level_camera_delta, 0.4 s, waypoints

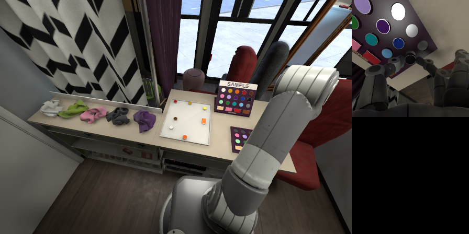R 613 719 398, 2 100 1, 81 -2 59, 26, tips 0 -26 175, 30 114 166, 0 24 178, -30 113 166. Base. Camera 771, 0 78 62, 100 0 0

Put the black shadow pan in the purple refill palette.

R499513501500500500485t500503499i500500500m500497499r500501500
